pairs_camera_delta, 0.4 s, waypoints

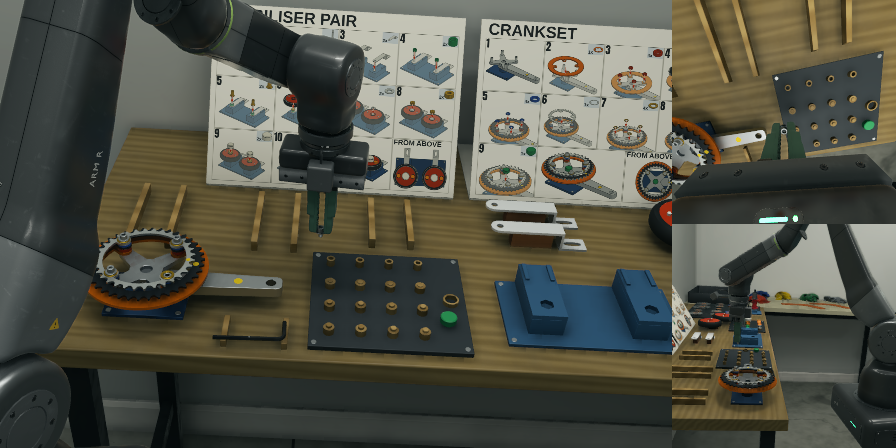R -20 -2 1102, -5 81 58, 99 12 -8, 9. Base. Camera 737, 5 -82 -57

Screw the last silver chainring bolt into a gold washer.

position x=-138 y=+23 z=-47 rotation rx=+0.6 ry=-11.4 rz=-7.9 grip=-9 | base forward=+0 left=+0 turn_left=+0.0
